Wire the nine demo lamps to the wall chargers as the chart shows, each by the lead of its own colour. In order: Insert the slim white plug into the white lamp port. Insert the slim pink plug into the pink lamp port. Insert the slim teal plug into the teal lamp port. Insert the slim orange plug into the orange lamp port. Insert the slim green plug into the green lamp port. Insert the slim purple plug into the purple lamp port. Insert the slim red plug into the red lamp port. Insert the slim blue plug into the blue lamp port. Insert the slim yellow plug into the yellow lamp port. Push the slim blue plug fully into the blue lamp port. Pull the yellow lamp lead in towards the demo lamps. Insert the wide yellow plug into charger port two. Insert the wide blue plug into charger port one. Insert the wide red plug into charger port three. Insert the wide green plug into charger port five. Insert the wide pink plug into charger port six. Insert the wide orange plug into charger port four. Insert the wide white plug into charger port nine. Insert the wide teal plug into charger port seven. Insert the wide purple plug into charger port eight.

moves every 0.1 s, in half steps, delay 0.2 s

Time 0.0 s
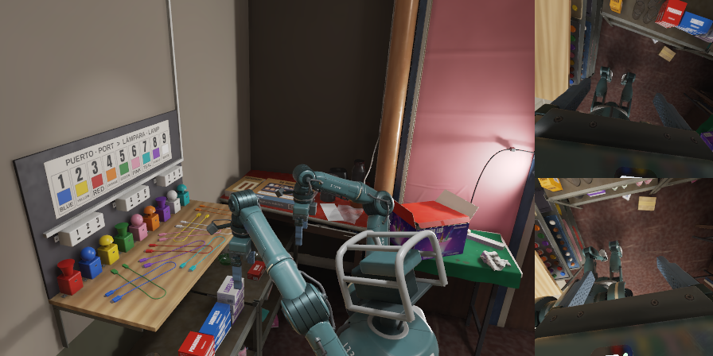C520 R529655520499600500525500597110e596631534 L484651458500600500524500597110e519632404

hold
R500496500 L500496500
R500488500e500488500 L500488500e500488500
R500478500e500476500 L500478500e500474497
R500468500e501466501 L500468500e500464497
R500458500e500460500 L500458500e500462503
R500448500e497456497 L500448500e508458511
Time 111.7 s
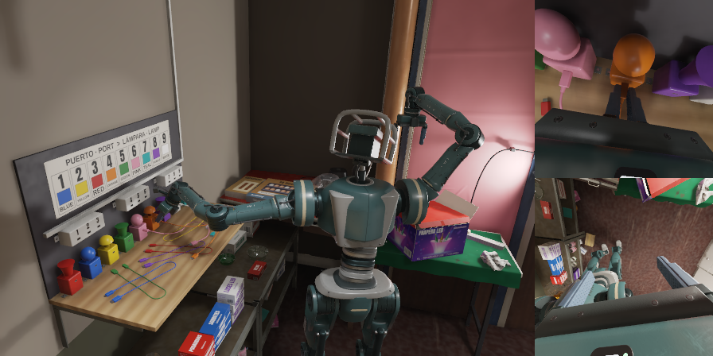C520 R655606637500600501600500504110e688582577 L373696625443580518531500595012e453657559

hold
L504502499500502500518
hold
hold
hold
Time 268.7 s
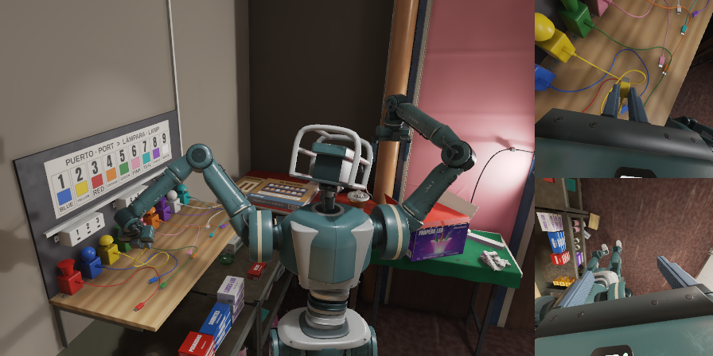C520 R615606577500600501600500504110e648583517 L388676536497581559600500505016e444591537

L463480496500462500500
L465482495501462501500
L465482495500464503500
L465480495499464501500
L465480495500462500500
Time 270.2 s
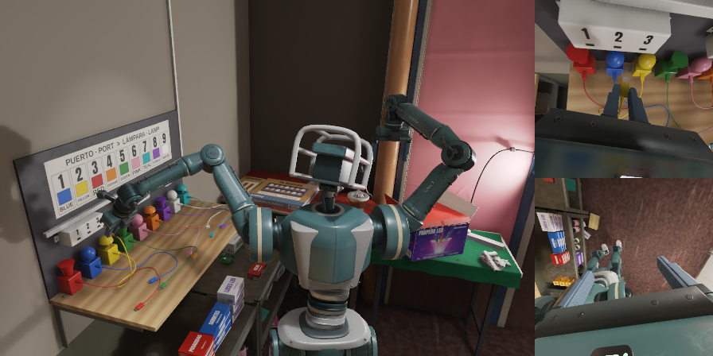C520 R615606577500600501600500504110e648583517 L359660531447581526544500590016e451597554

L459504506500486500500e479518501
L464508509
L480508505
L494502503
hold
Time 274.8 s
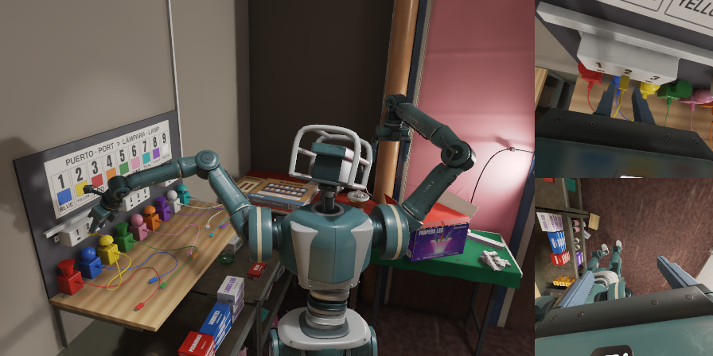C520 R615606577500600501600500504110e648583517 L349655532443581517528500596030e446603555

L550526494499466499500
L550530494500464497500
L551530495500464497500
L551530495499464499500
L551530495499464499500e543538539
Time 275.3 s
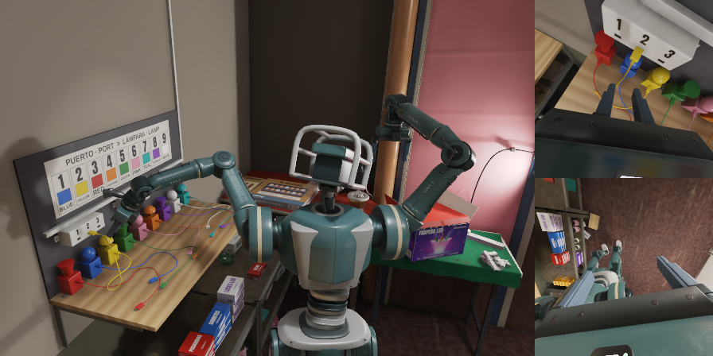C520 R615606577500600501600500504110e648583517 L363660530441581499498500600030e459607567

L552532494500464497500e542538535
L551532493501464499500e542542532
L552530494500464500500e539550529
L552530494499464499500e539550526
L554530495500462497500
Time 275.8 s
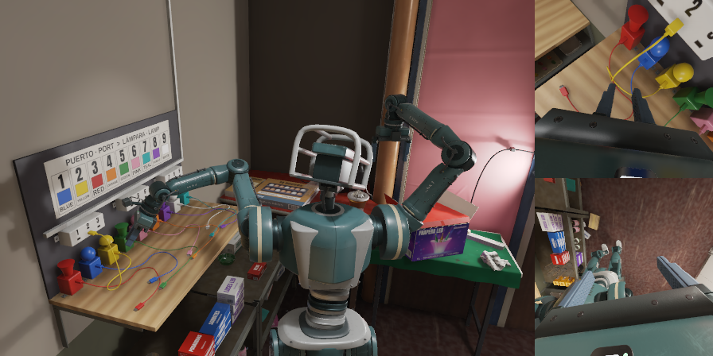C520 R615606577500600501600500504110e648583517 L377668529445581480464499593030e471618578

L554532495500462497500
L552538497500464497500
L551550495501466499500
L538568497500474500500
L523580498500484500500e511546506
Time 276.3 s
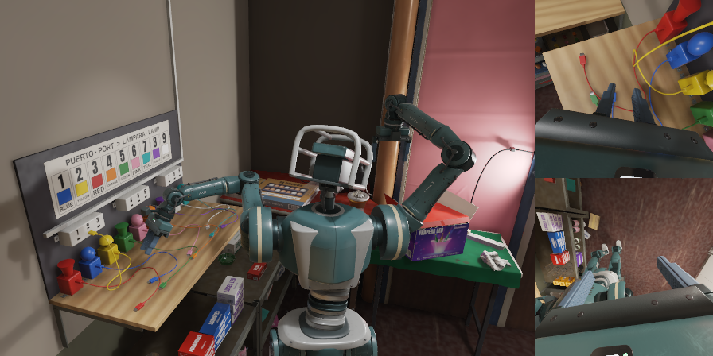C520 R615606577500600501600500504110e648583517 L391677528456582463435500576030e481632584

L510566499
L504544499501498499500
L500522500
hold
hold
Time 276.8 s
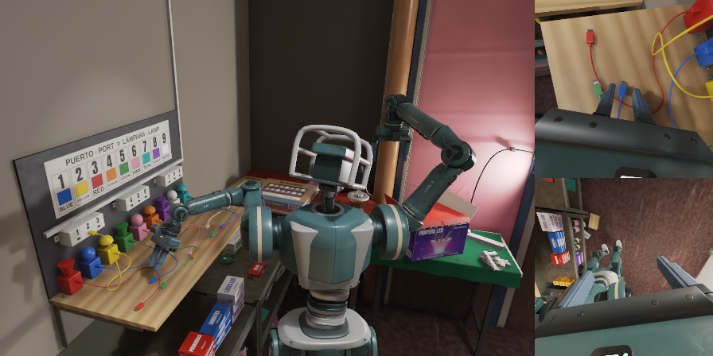C520 R615606577500600501600500504110e648583517 L396693527461582459427500569030e484643586

hold
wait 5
L496526496499500501496
L492552491
L492556494497500500500
L496544499
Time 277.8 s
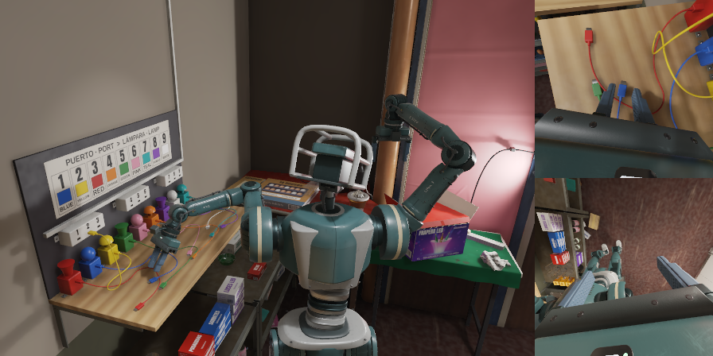C520 R615606577500600501600500504110e648583517 L395695527460582459428500569028e483644586

L499524499
hold
hold
L500500500501500501474
hold
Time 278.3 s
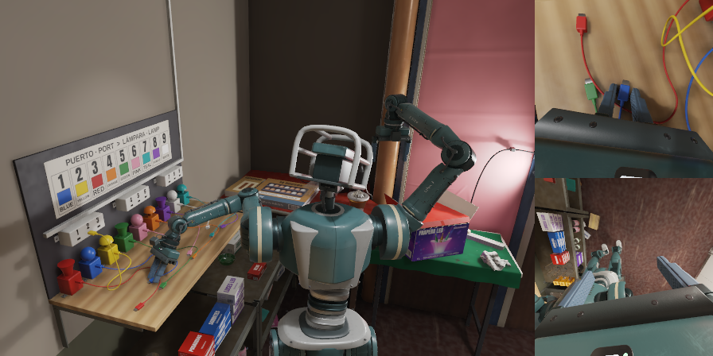C520 R615606577500600501600500504110e648583517 L394705526460581457428501569026e482650585

hold
hold
hold
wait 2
L501472499
L504446496500506500500
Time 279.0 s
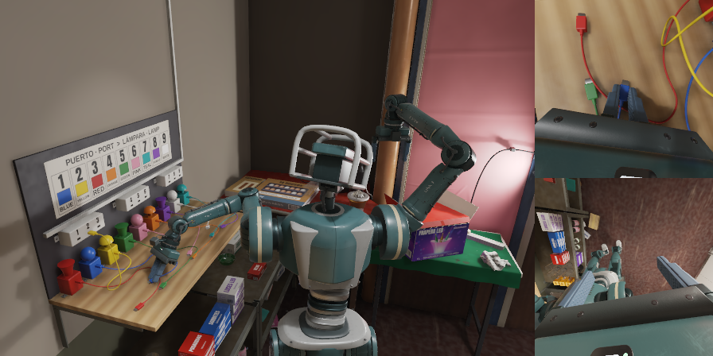C520 R615606577500600501600500504110e648583517 L394705526460581458428500569016e482650585

L513438485500518500500e513448502
L519442474499528501500e511440497
L509448472499534501500
L492454477499536501500
L478456483500538500500
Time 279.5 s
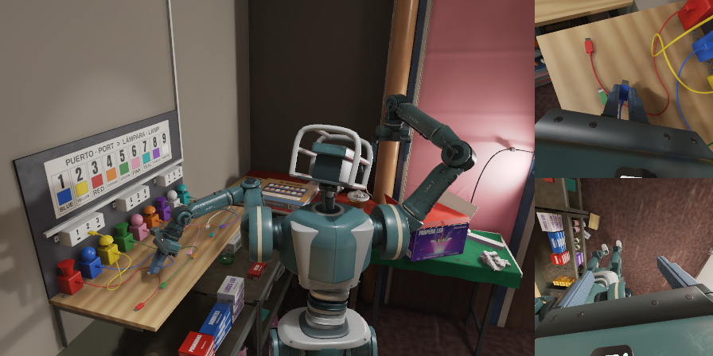C520 R615606577500600501600500504110e648583517 L397691522453581464439500579016e484640585

L469456485500538500500
L463456488499536501500
L458456491499536501500
L452456493500538500500
L448454495501538501500
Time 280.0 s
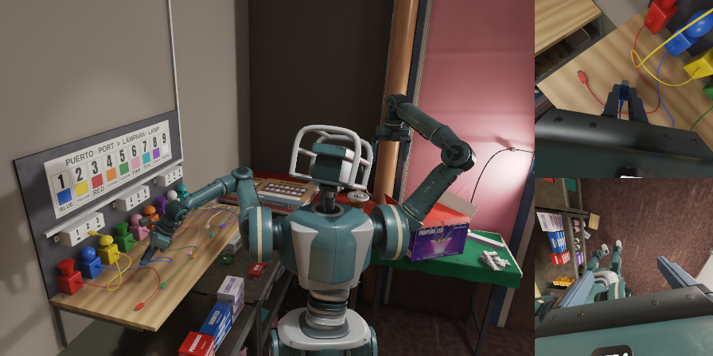C520 R615606577500600501600500504110e648583517 L390679518444581481469500595016e475627582

L442454495500538503500
L436454497499536501500
L429456501499536501500
L422456506501536501500
L414460508501534501500
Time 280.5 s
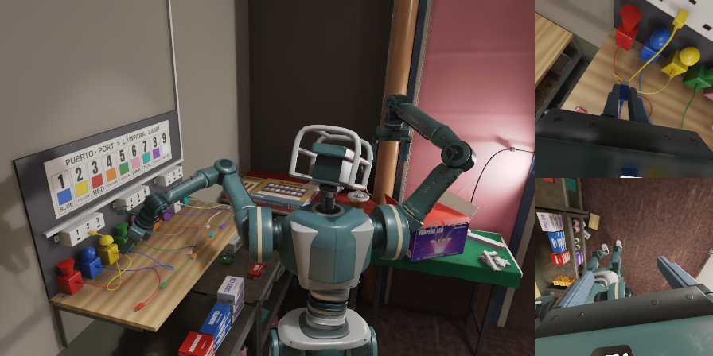C520 R615606577500600501600500504110e648583517 L374667516441581501503501600016e459616573

L411466511501528501500e440482446
L418480515500520503500e450492454
L430492517500512503500
L446502516
L463508513501502501500
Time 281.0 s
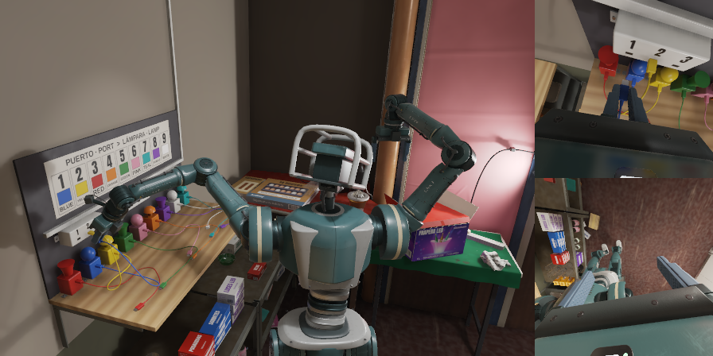C520 R615606577500600501600500504110e648583517 L352659519443580517529501596016e443611559

L481506507
hold
hold
hold
hold
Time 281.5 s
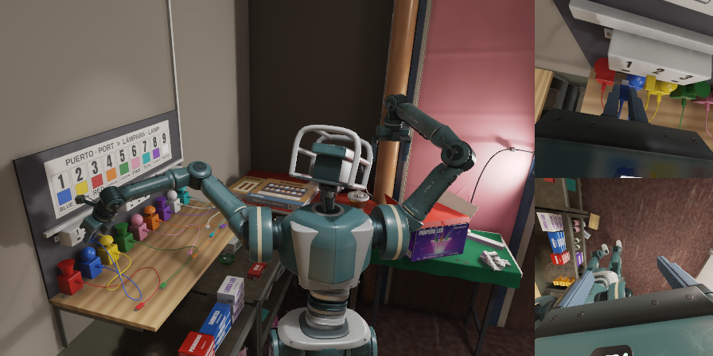C520 R615606577500600501600500504110e648583517 L345660521443580518531500595016e438613555

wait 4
L487500501
L474498502
L477500502
L487502501
L493500501
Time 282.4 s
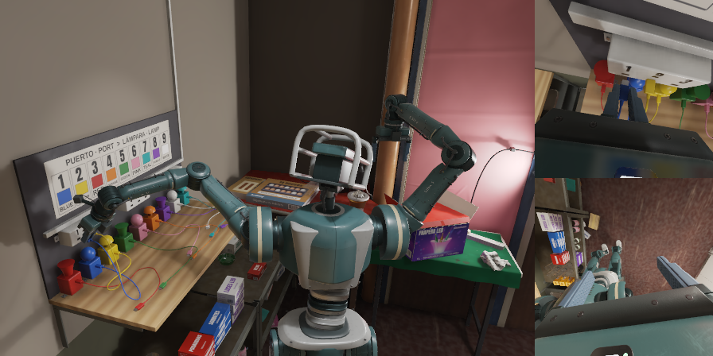C520 R615606577500600501600500504110e648583517 L343660521443580518531500595016e436614554

L494500503
L490502504
L486504505
L483506505
L479506507
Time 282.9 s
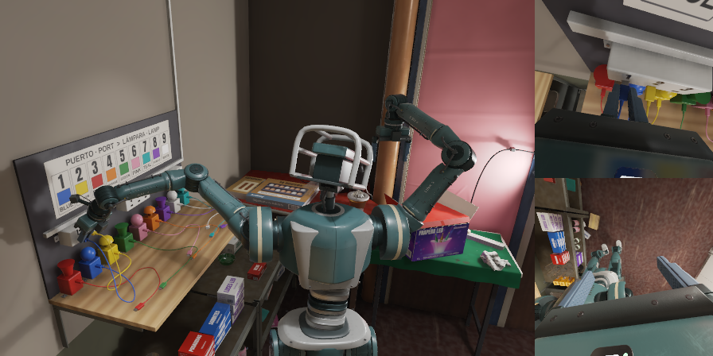C520 R615606577500600501600500504110e648583517 L340660522443580518531500595016e435615553

L477508508
L477508508
L483508505
hold
hold
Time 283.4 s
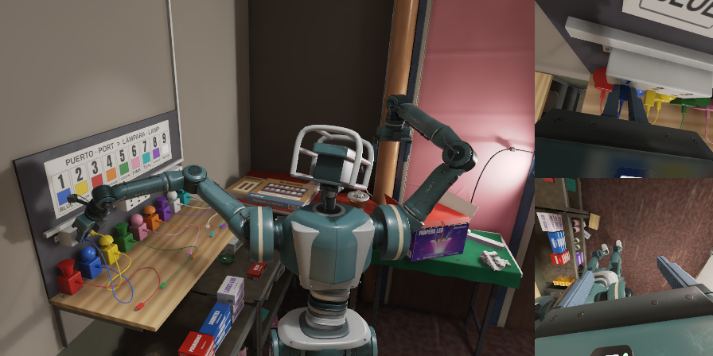C520 R616606577500600501600500504110e648583517 L338660522443580518531500595016e433616552

L493504504
L503502500
L503500500
L503500500
hold
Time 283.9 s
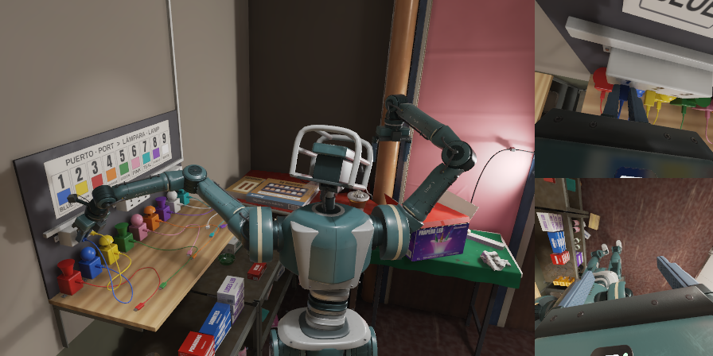C520 R615606577500600501600500504110e648583517 L338660522443580518531500595016e434615553

hold
L503500500499500499514
hold
hold
hold
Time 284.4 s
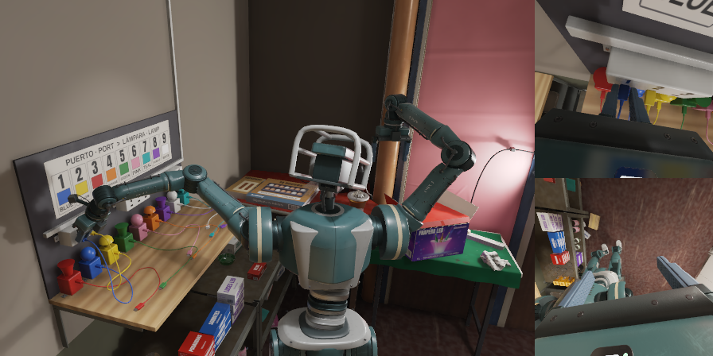C520 R615606577500600501600500504110e648583517 L339660522443580518530501595024e434615553

hold
hold
L517480495
L534462487500496500500e522474509
L544468480500484500500
L549490476500474500500
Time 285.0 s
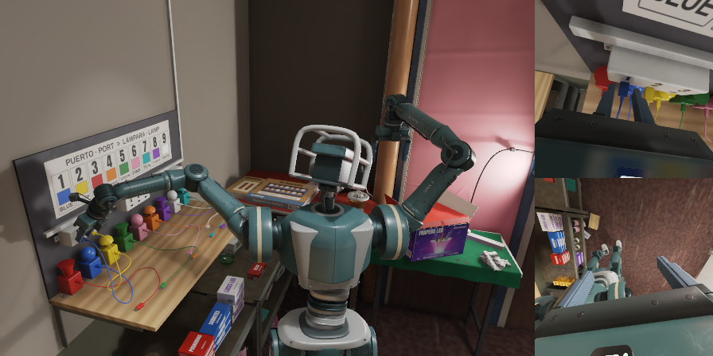C520 R615606577500600501600500504110e648583517 L341657521443580518530501595030e435614553

L544510474500468500500
L542520474500466497500
L542524474500464497500
L543524473499462499500
L543524473499464499500
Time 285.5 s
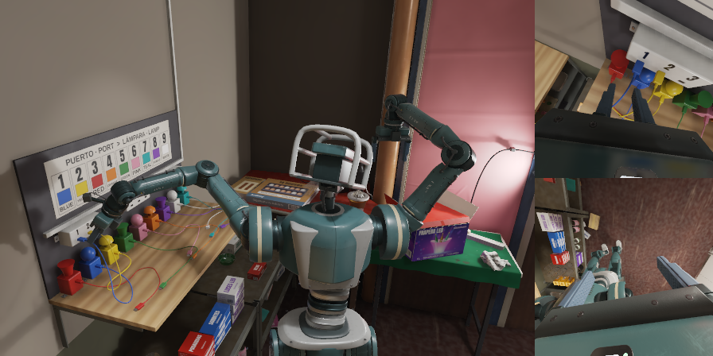C520 R615606577500600501600500504110e648583517 L353657515441580502504500600030e443614561

L542524474500464497500
L542524474501464499500
L543524473500464500500
L544524474499464499500e521526522
L544524474500462497500
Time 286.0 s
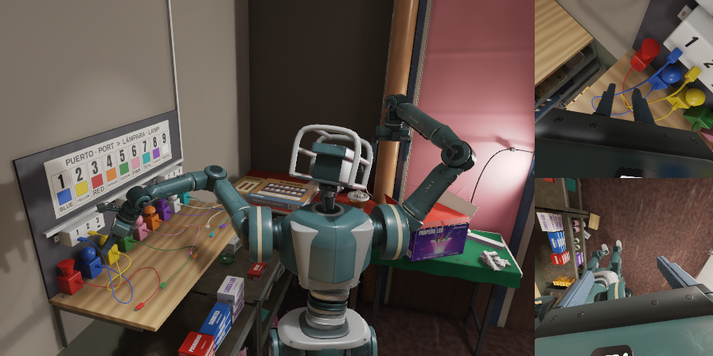C520 R615606577500600501600500504110e648583517 L365663508443581483470500596030e450621570

L544524474501462499500
L546524473500464500500
L544524474499464499500
L546524475500464497500
L546524475501464499500
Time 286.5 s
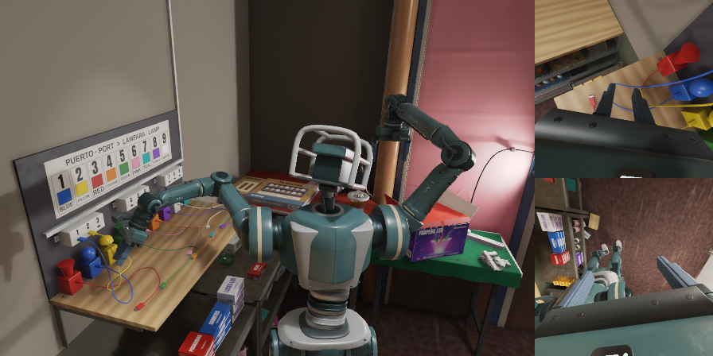C520 R615606577500600501600500504110e648583517 L377670501453581465440500580030e454629575

L546524475501464499500
L546530475499462499500
L544542477499464499500
L534564484501474499500
L523578489501484499500e503528503
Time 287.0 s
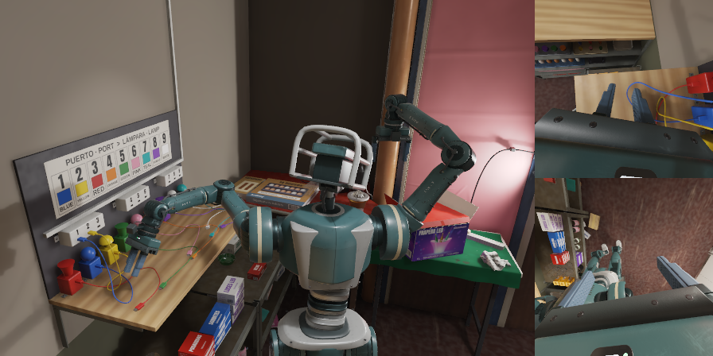C520 R615606577500600501600500504110e648583517 L390677494468581451416500555030e456639578

Re500500500 L510566493500492500500
L501544499
L500522500
hold
hold
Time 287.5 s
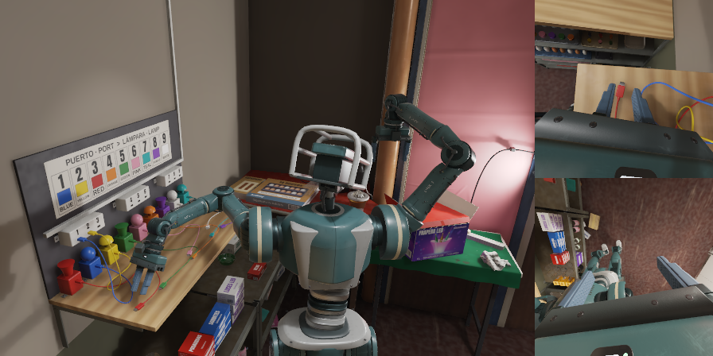C520 R615606577500600501600500504110e648583517 L394693492474582448411500545030e457646579

hold
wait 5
L499528496500504500500
L500554492500508500500
L500558492500506500500
L497544494500504500500
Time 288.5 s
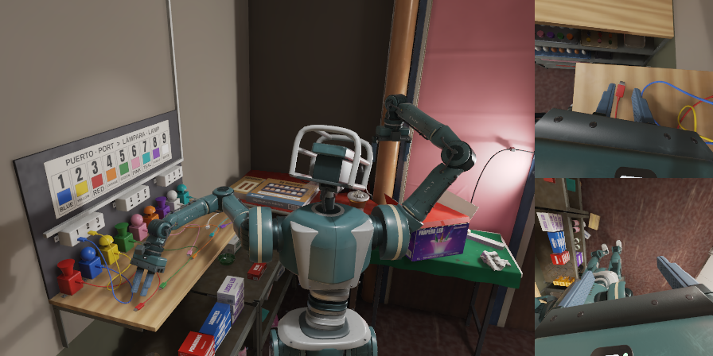C520 R615606577500600501600500504110e648583517 L394695492473582449412500547030e456647578

L499524499
hold
hold
L500500500500500500470
hold
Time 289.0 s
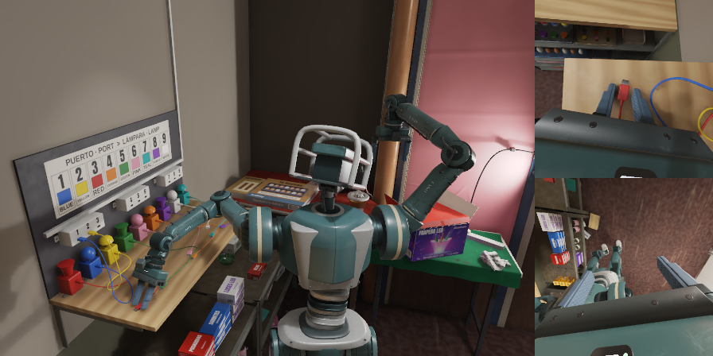C520 R615606577500600501600500504110e648583517 L394705490472581449413500550030e455650578

hold
hold
hold
hold
hold
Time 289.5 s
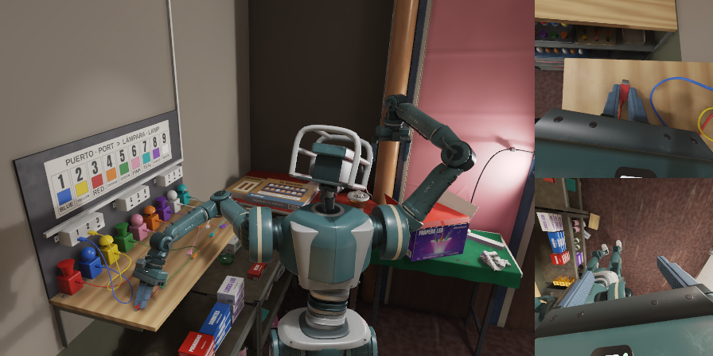C520 R615606577500600501600500504110e648583517 L394705490472581449413500550016e455650578

hold
L503470500500502500500
L508442503500508500500
L521438513501520501500
L528450520501530501500
L518456530500536500500
L502460537497540500500
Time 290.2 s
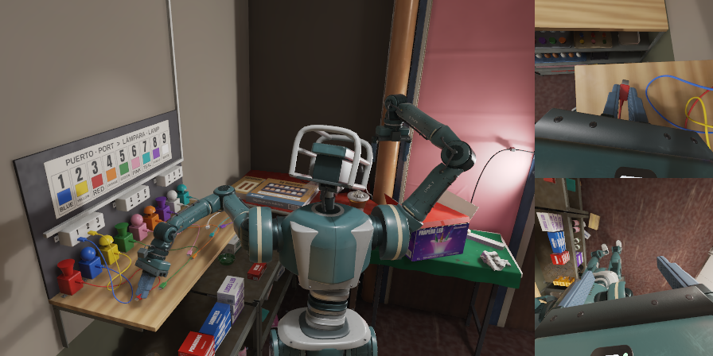C520 R615606577500600501600500504110e648583517 L397694492466582453419499558016e458645579

L489462541499540501500
L484464544500538500500
L479462545500538500500
L475462549500540503500
L471462550500540503500
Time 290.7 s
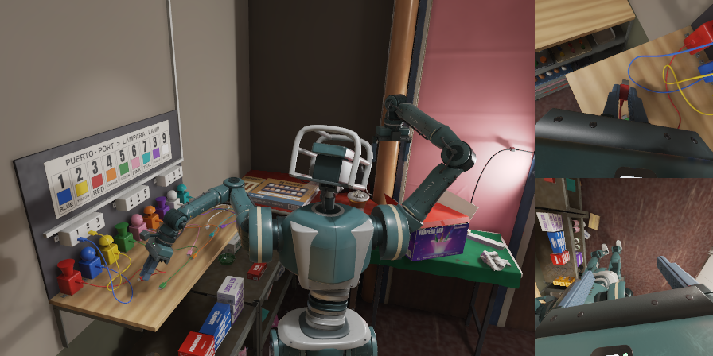C520 R615606577500600501600500504110e648583517 L396683503452581467445500583016e466638582

L468462550500538500500
L464462552500538500500
L459462553501538501500
L455462554501540501500
L452462557501540501500
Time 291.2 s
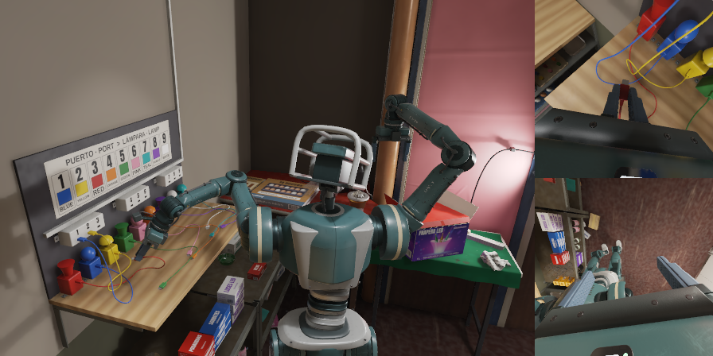C520 R615606577500600501600500504110e648583517 L387673516442581487478500598016e468630581

L446460560500538503500
L439462561500538503500
L431464561501536501500
L422468561501532501500
L423480552501524501500
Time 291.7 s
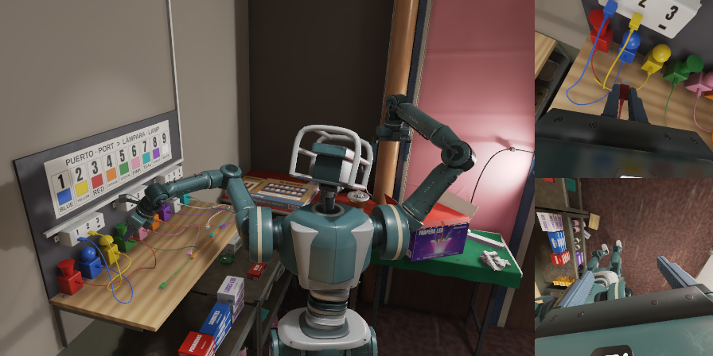C520 R615606577500600501600500504110e648583517 L372663532441580509514500599016e463623577

L431494541501516501500
L446504527501508501500
L462508515
L480508505
hold
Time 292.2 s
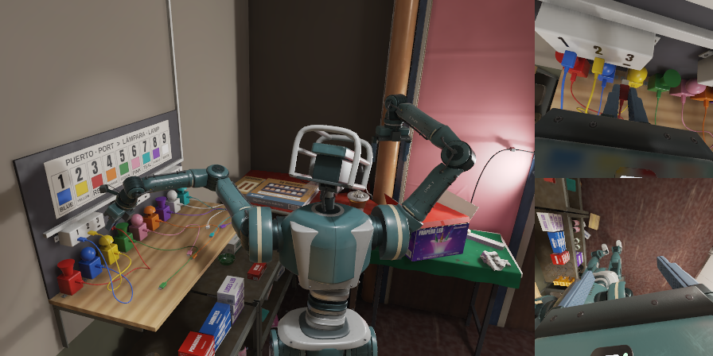C520 R615606577500600501600500504110e648583517 L354660543443580519531500595016e452621571

L500500500
hold
hold
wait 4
L489496503
L479492504
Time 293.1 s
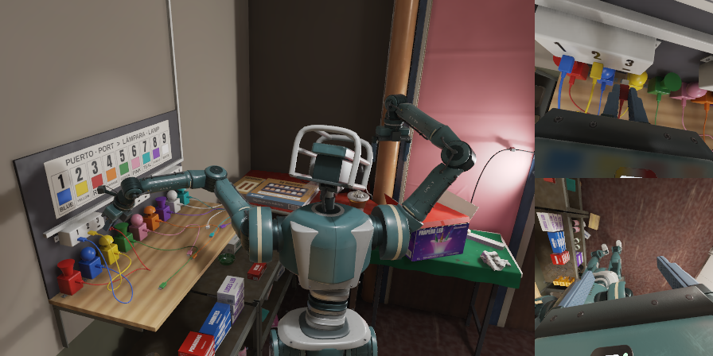C520 R615606577500600501600500504110e648583517 L352661544442580519531499595016e450622570

L480494502
L487498501
L490502501
L491502503
L490502504
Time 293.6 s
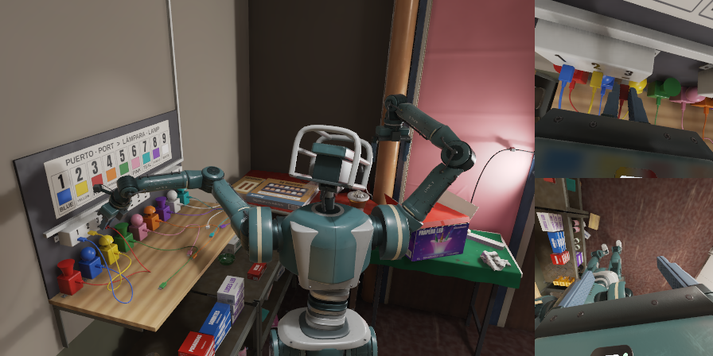C520 R615606577500600501600500504110e648583517 L349660544443580519531499595016e447622569

L486502505
L483504505
L480506508
L477506508
L477508508
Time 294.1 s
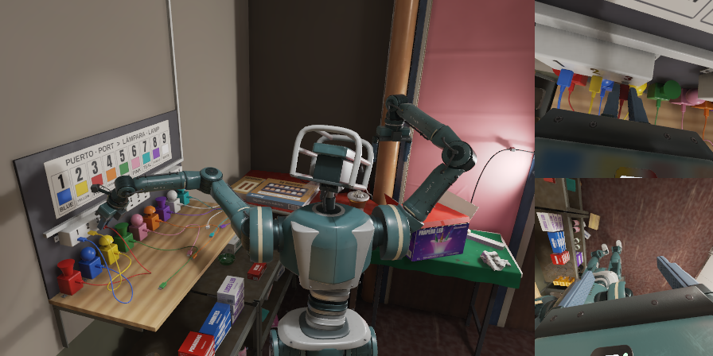C520 R616606577500600501600500504110e648583517 L347660545443580519531499595016e445623567

hold
hold
hold
L494504503
L503500500
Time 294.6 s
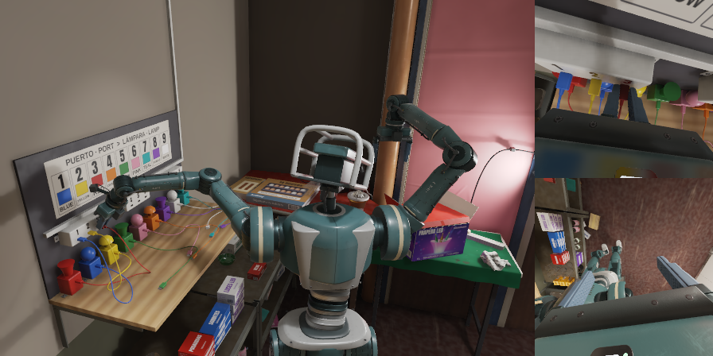C520 R616606577500600501600500504110e648583517 L346660545443580519530499595016e444623567

L504500499
hold
hold
L504498499499500499514
hold
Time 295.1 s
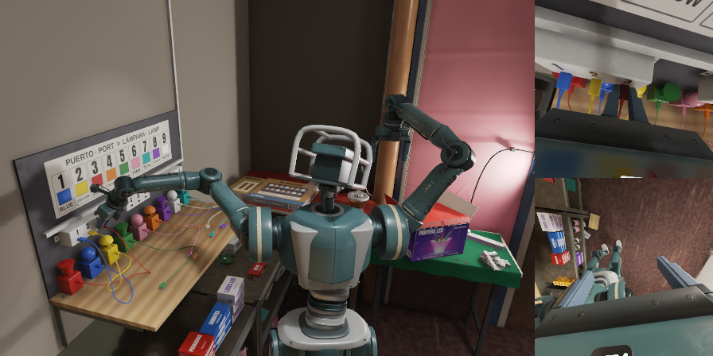C520 R615606577500600501600500504110e648583517 L346660545442579519530499595016e446623568

L503498500
hold
hold
hold
hold
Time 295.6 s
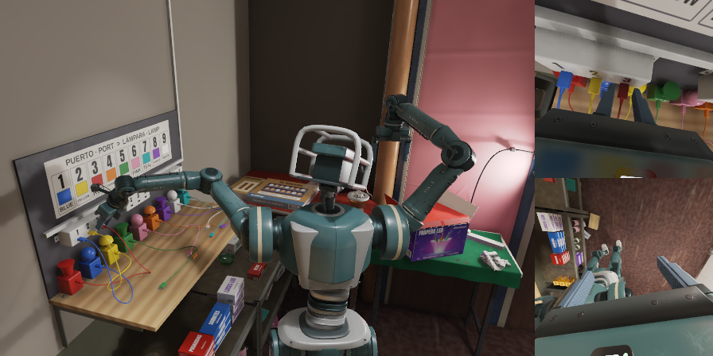C520 R615606577500600501600500504110e648583517 L346660545443580519531500595030e446623568

L516478493e513482502
L533460488500498500500
L544460482500486500500
L547472480500474500500
L544488480499468499500
L540498481499464499500
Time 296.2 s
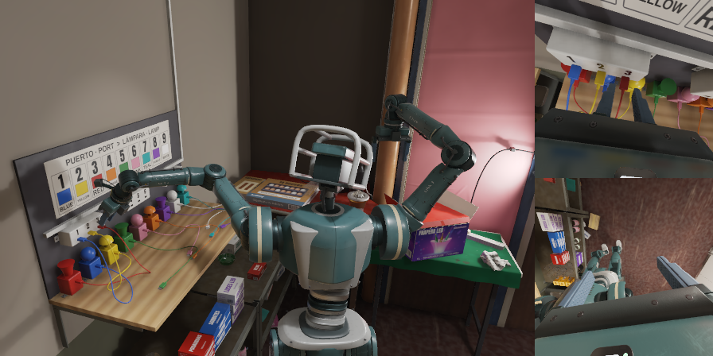C520 R615606577500600501600500504110e648583517 L352653543442580516526500596030e450620569

L539500480499462499500
L539502480500462497500
L539502480500464497500
L540502481499464499500
L540500481499462499500
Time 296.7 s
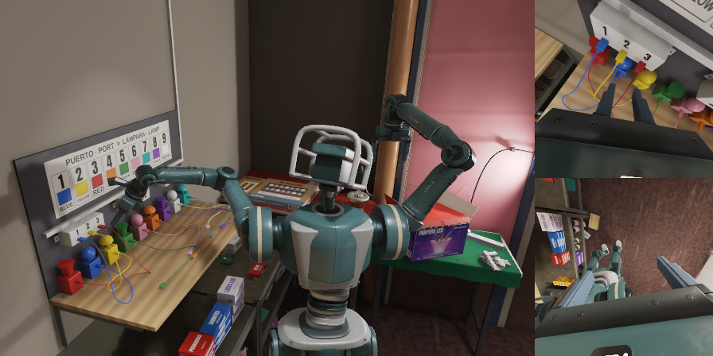C520 R615606577500600501600500504110e648583517 L364652537440580496494500600030e460625577

L541500480500462500500e524522513
L541502480501464499500
L541500480500464497500
L541500480499462499500
L541502482499462499500
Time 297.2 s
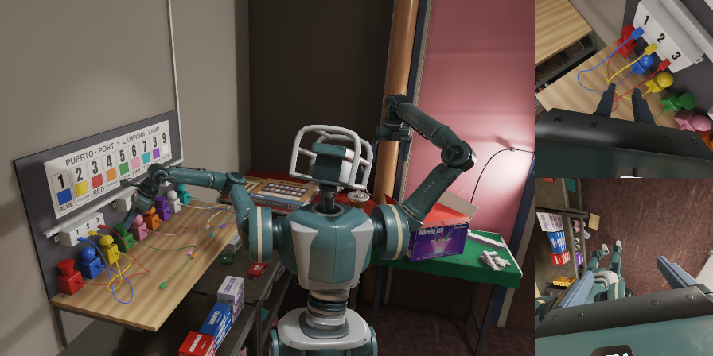C520 R615606577500600501600500504110e648583517 L375652532445581477460499592030e467632581

L544502482500464497500
L543500481501464499500
L543500481500464500500
L543502481499462499500
L544510482500462497500
